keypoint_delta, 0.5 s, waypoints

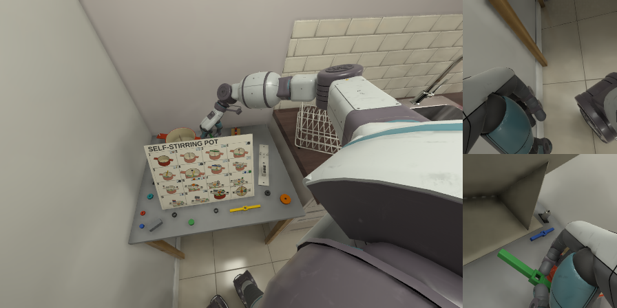R -109 633 619, -3 100 -2, -84 -4 -54, 6, tips 24 38 133, 27 73 135, 9 56 80. L -200 972 -177, 27 89 -36, 53 -45 -72, 30, tips 21 -33 153, 30 -83 154, 6 -83 155. Base. Head -36 51. Camera 1533, 0 78 63, 100 0 0

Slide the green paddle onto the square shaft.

R465485505494501494499501514t501507498i501494498m500500499 L500500500502498497498502503t500500500i500499500m500500500 B500500500
